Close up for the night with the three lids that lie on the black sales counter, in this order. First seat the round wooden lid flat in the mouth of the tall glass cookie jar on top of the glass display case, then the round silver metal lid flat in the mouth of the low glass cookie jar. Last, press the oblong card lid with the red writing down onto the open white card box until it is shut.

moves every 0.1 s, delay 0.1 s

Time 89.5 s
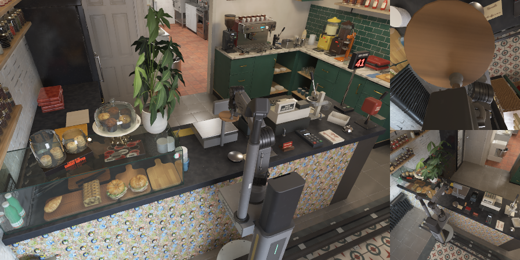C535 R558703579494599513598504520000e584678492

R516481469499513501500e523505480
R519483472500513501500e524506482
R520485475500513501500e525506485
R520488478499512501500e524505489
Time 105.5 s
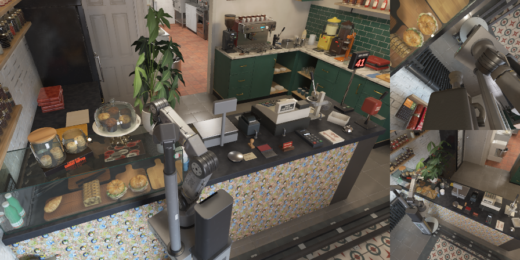C535 R462692518494599509599507491040e514681452

B491461417
B493460417
B495461418
B498461419
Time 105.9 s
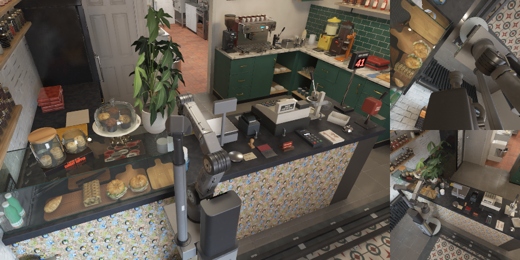C535 R490692531496599510595507469040e524681455

B501463421
B503465424
B504467427
B506470431
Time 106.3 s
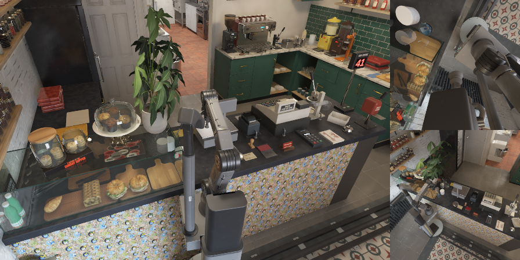C535 R524692542499599510583507445040e538681459

B508473435
B508475440
B507478446
B507482451
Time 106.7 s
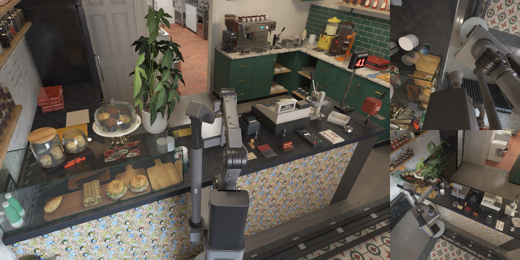C535 R545692546501599510573507432040e545681462

B507485457
B507488464
B506490471
B504492478
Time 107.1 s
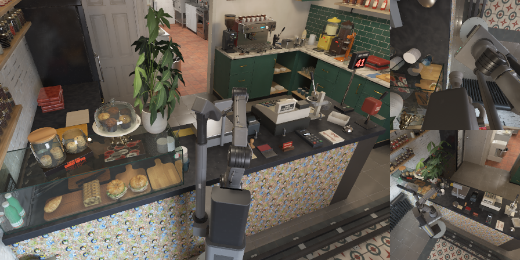C535 R560692547502599510564507423040e549681464

B503496486
B501498493
hold
hold
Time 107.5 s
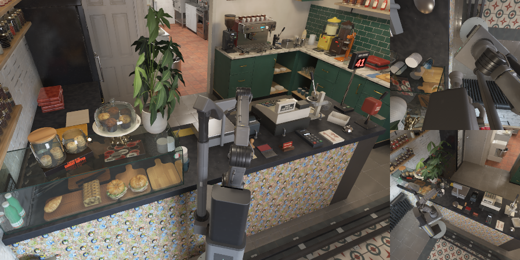C535 R564692547503599510561507421040e551681465

hold
hold
hold
R501507504500498500500
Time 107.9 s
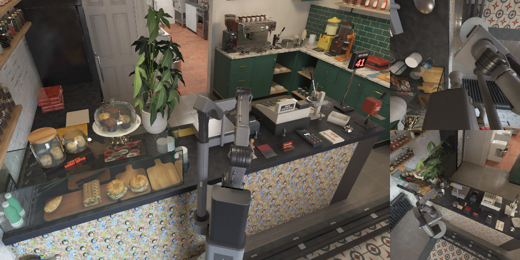C535 R564692547503599510561507421040e551681465

R502515510500496499500
R504523516501493499500
R505530520501490499500
R505537525501489498500
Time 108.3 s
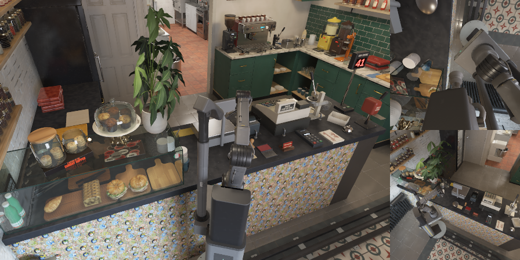C535 R566701554503599511569506428040e552681466

R506542528501488498500
R506543528501487498500
R506543528501486498500
R506543528501486498500
